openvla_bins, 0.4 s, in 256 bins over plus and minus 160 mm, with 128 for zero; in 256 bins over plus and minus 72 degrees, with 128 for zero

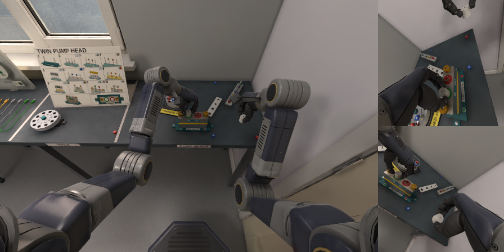R 206 -36 588, 0 61 79, -1 -79 61, 18, tips 15 30 124, 24 62 126, 6 63 125, -10 43 56, -22 41 51. L -1 -67 717, -1 62 78, -88 37 -31, 23, tips 15 -27 125, 24 -64 126, 7 -65 125, -9 -40 59, -22 -39 54. Base. Head 0 52. Camera 636, 0 -61 -79

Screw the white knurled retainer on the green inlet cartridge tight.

128 128 128 128 128 128 8 128 128 128 128 128 128 128 128 128 128 128 128 128 128 128 128 128 128 128 82 70 66 128 127 128 127 127 128 128 128 128 128 128 130 128 128 130 128 128 128 128 128
